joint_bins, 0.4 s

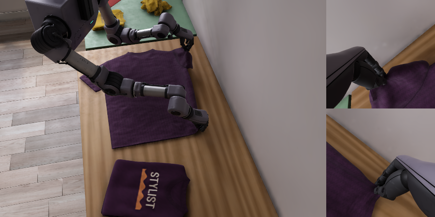R joints 37 -12 57 10 -57 -29, 683 -91 46, 8 5 -100, 85 51 10, 0, tips 15 35 125, 21 49 125, 5 50 126, -11 46 122, -28 48 110. L joints 1 13 116 -6 -79 28, 479 372 113, 8 4 -100, -90 -42 -9, 0, tips 14 -38 125, 21 -51 126, 5 -49 126, -11 -47 122, -28 -48 110. Torso joints 479. Base. Camera 863 -1142 1370, -22 62 -75, 94 33 0

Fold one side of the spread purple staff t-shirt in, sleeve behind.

122 129 142 133 126 125 0 128 128 128 128 128 128 128 128 128 128 128 128 128 128 128 113 116 165 118 114 115 0 128 128 128 128 128 128 128 128 128 128 128 128 128 128 128 128 128 128 128
